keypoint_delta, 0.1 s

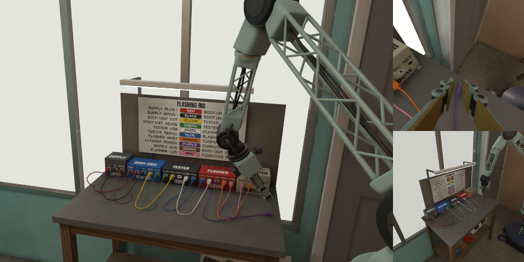R 318 604 1112, 56 82 13, 22 1 -98, 23. Camera 694, 1 28 96, 100 -4 0

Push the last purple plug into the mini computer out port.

R501500497505500491500500490
